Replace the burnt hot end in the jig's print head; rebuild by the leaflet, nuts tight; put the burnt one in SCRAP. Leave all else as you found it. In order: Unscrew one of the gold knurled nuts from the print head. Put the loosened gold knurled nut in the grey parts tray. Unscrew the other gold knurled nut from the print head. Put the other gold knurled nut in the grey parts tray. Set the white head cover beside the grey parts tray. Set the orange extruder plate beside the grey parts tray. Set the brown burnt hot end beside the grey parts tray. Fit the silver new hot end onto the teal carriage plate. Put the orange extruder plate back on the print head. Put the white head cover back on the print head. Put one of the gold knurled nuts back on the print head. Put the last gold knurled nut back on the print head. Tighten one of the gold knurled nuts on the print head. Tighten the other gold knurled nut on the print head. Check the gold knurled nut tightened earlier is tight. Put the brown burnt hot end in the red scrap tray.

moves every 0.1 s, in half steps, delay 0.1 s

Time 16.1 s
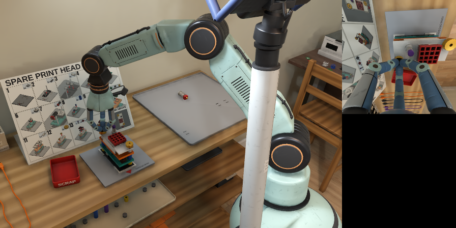C535 R449674477500600500511500401003t500491646i507506646m492506646e526578455

R499510501i503497501
R499502501m499500501
R499492501500506500500i503497501
R499492501500544500500
R500494500500586500500t500501500i500501500m501499500
R500500500500606500500i499502500
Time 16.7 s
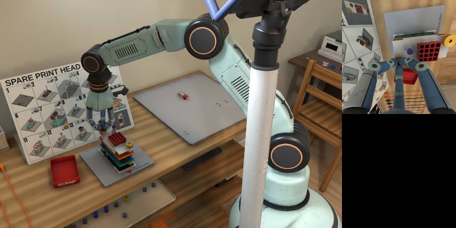C535 R449673477500600500496500400006t500488647i510502647m491506647e527578455

R500500500500610500500i498502500
R500500500500610500500
R500500500500610500500m500499500
R500500500500610500500
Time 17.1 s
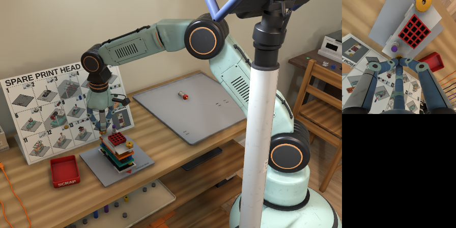C535 R449673477500600500424500435004t500490647i509504647m492506647e527578455

R500500500500612500500
R500500500500608500500
R500500500500608500500
R500500500500610500500
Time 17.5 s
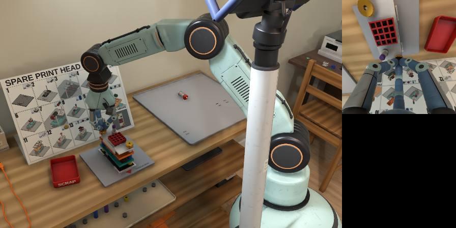C535 R449673477500600500401500512004t500490647i508504647m491505647e526578455

R500500500500610500500
R500502500500610500500
R500502500501610501500
R500500500501612501500
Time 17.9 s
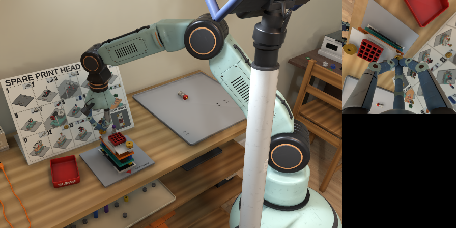C535 R449673477500600500442500581004t500490647i508504647m491505647e526578455

R500500500500602500500
R500510500500562500500
R500518500500516500500
R500514500500456500500
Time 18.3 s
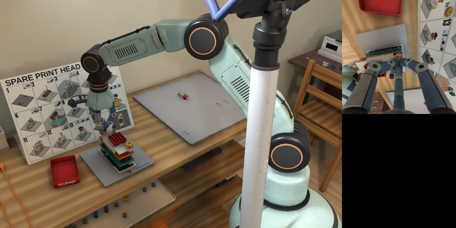C535 R449674477500600500507500600004t500490647i508504647m491505647e526579455

R500512500500412500500
R500512500500392500500
R501512501499388499500
R501512501500388497500i501501500
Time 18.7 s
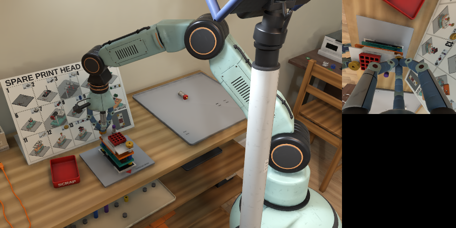C535 R449674477499600500456500590003t500490647i508505647m491505647e526578455

R500512500501386499500
R500512500500386500500m500501500
R500512503499388499500
R500512503499386499500
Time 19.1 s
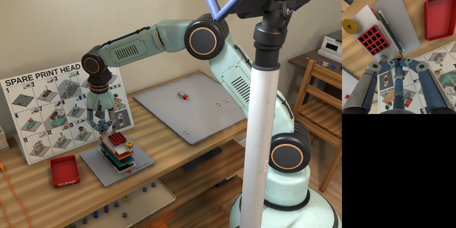C535 R449674477499600500404499528003t500490646i508505646m491505647e526578455

R499512501500386500500
R499512501500388500500
R499512501500388500500
R499512501500390500500i501500500
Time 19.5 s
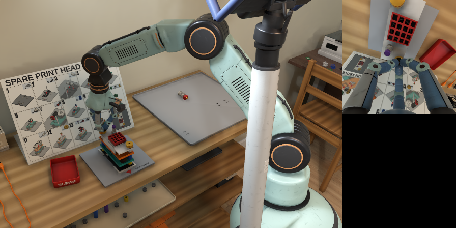C535 R449674477500600499415499447003t500491646i509505646m492505646e526579455

R499512501500386500500
R499512501500386500500
R499510501500394500500i500499501
R499502501500436500500
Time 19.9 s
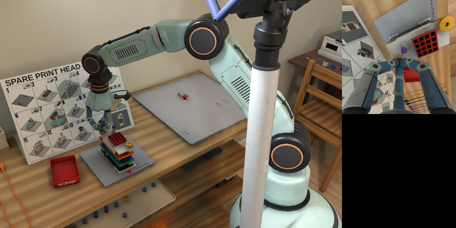C535 R449674477500600500483499402003t500491646i509506646m492505646e526578455

R499492501501484499500t500498501
R497492500500540500500
R499496499500586500500
R500500500500606500500t500501500
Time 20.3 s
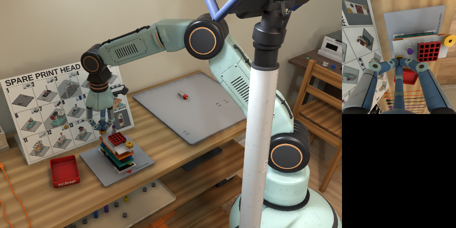C535 R449673478500600500504500400004t500490647i509505647m491505647e526578455

R500500500500610500500
R500500500500610500500m500499500
R500500500500612500500
R500500500500610500500
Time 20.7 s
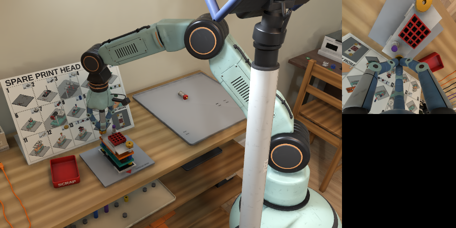C535 R449673477500600500425500434004t500491647i509505647m491505647e526578455

R500500500500608500500
R500500500500610500500
R500500500500610500500
R500500500500610500500
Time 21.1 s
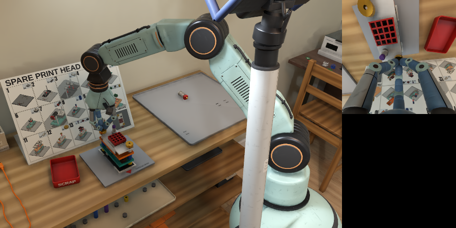C535 R449673477500600500401500512003t500491647i509505647m491505647e526578455

R500500500500610500500
R500500500500610500500
R500500500500612500500
R500500500500608500500
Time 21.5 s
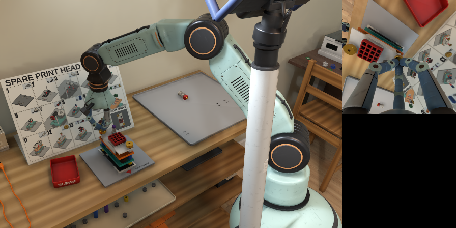C535 R449673477500600500443500582003t500491647i509505647m491505647e526578455

R503502500500602500500
R503510500500562500500
R500518500501516501500
R497514500501458501500
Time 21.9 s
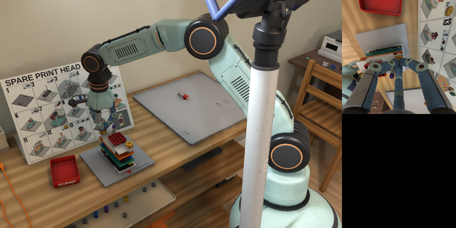C535 R449674477500600499507501600003t500491647i509505647m491505647e526578455

R500512500500412500500t500499500
R500512500500392497500i501500500
R500512500500386497500m501501500
R500512500499386499500
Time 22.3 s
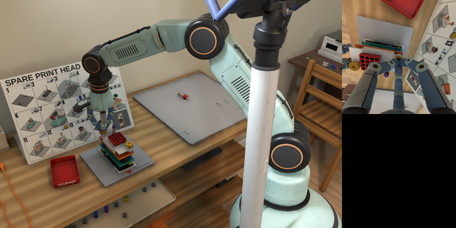C535 R449674477499600500457500590003t500491646i508505646m491504646e526578455

R500512500500386500500
R500512500500386500500
R500512500500388497500t500498501
R499512501500386497500
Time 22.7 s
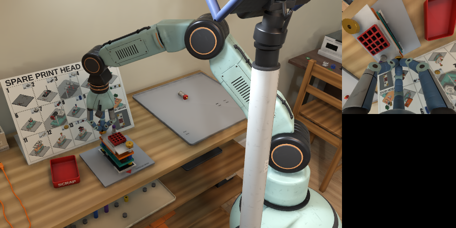C535 R449674477499600500404499528003t500491646i508505646m491504646e526578455

R499512501500386500500
R501512501500388500500i501500501m501502501
R500512503500388500500
R499512501500386497500
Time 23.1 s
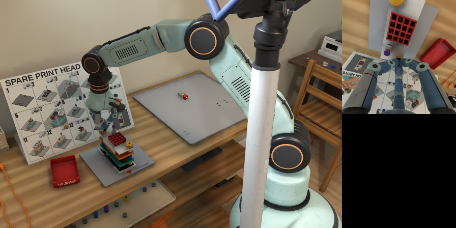C535 R449674477499600500415499448003t500491646i508505646m491504646e526578455

R499512501500388497500
R500512500500386500500
R501512501500394500500t500498501m500503501
R500512503501434499500
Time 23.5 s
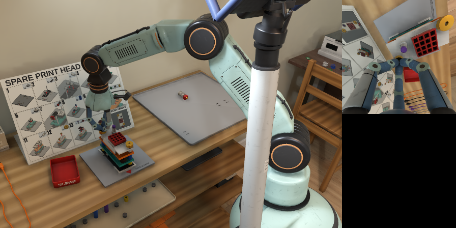C535 R449674477499600500482500402003t500491646i509505646m492504646e526578455

Rm499503501
R499514501500494500500
hold
Ri501498501
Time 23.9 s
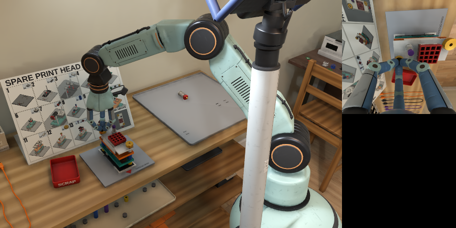C535 R449674477500600500511500401003t500490646i508506646m492504646e526578455

R499512501t500497501
R499502501t500497501
R499494501500506500500t500497502m499503501
R499492501500546500500t500499501
R500494500500588500500t500502500m500499500
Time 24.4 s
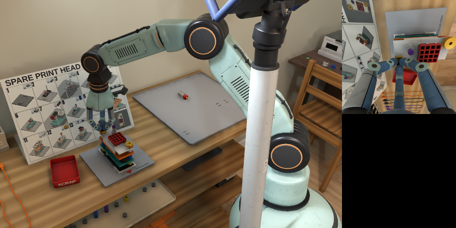C535 R449673477500600500504500400006t500488648i509504647m491507647e526578455

R501500499500604500500i499501500
R500500500500608500500t500502499i499501499m500498499
R500500500500612500500
R500500500500612500500
